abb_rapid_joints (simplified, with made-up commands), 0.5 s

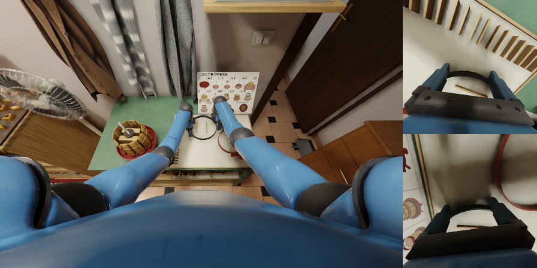R joints -11 42 35 -1 -77 -94, 644 -111 33, 1 -1 -100, -97 -26 0, 90. L joints -14 30 57 -1 -87 -60, 591 89 30, 0 1 -100, 96 27 0, 90. Torso joints 700. Base. Head 0 61. Camera 96 0 848, 49 0 -87, 0 -100 0
T_ROB_R: MoveAbsJ [-10.7,42.2,35.3,-0.6,-77.3,-94.1], v10, fine, tool0;
T_ROB_R: g_MoveTo 90.2;
T_ROB_L: MoveAbsJ [-14.2,29.8,57.0,-0.6,-87.2,-60.3], v10, fine, tool0;
T_ROB_L: g_MoveTo 90.2;
Set_torso [700.1];
Set_base [0.0,0.0,0.0];
Set_head [0.0,60.7];

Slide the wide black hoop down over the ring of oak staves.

T_ROB_R: MoveAbsJ [-11.2,40.1,42.5,0.3,-82.4,-93.9], v60, fine, tool0;
T_ROB_R: g_MoveTo 88.8;
T_ROB_L: MoveAbsJ [-14.5,29.4,61.1,0.1,-90.2,-60.2], v40, fine, tool0;
T_ROB_L: g_MoveTo 88.7;
Set_base [0.0,0.1,0.0];
